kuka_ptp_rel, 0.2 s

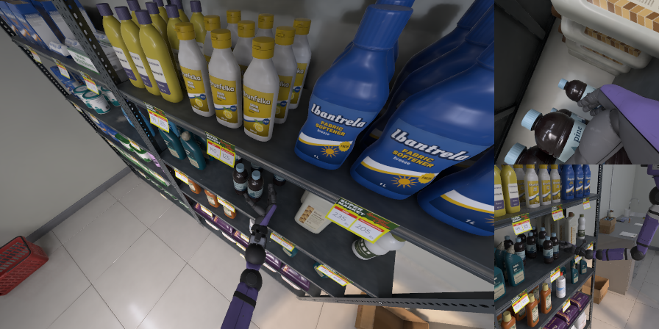R joints -10 4 82 -11 18 101, 574 187 1273, 49 82 30, 86 -51 -1, 93, tips 15 -10 122, 21 104 119, 4 105 123, -13 105 119, -28 101 99. Torso joints 586. Base. Head 33 51. Camera 263 42 1864, 52 35 -78, 55 -83 0

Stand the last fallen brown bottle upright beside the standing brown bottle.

PTP_REL {A1 5.02, A2 -3.71, A3 4.71, A4 -5.03, A5 -1.05, A6 -0.06}
